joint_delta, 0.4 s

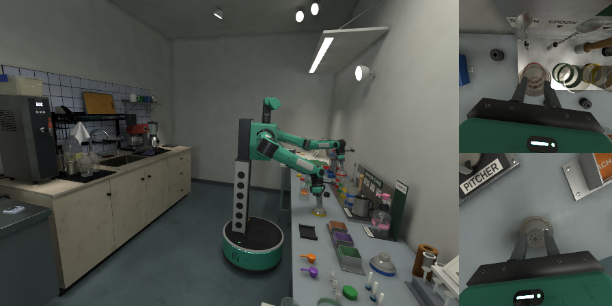R joints 102 84 -128 117 -113 59 -121, 460 -486 61, 20 -7 -98, -32 -95 0, 35. L joints 72 19 -69 81 61 -93 46, 699 63 172, 22 -3 -97, -17 -99 0, 35. Torso joints 638. Base. Camera 213 -1768 605, -25 95 -20, 96 27 4

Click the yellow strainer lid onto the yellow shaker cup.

R500498500498502501500487 L490499494493497508497486 T498 B500500500
